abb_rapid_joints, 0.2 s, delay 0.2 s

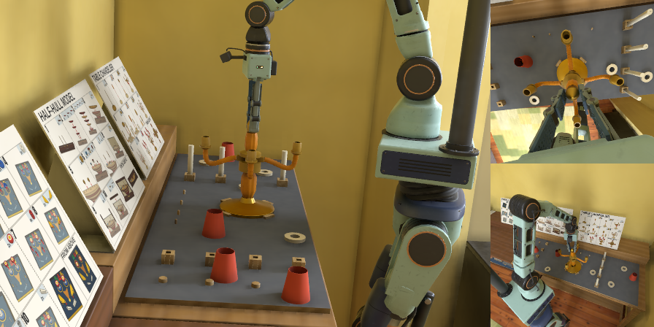R joints -1 16 1 117 -1 47 159, 439 13 1055, 0 0 -100, 40 -92 0, 32. Torso joints 439. Base. Camera 8 1759 1418, 24 -94 -26, -96 -26 6
MoveAbsJ [-1.2,16.0,0.9,117.3,-0.6,46.8,158.7], vmax, fine, tool0;
g_MoveTo 31.8;
Set_torso [438.8];
Set_base [0.0,0.0,0.0];

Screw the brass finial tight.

MoveAbsJ [-1.2,15.8,1.2,117.7,-1.0,46.2,157.7], vmax, fine, tool0;
g_MoveTo 42.2;
Set_base [-0.2,-0.1,0.0];
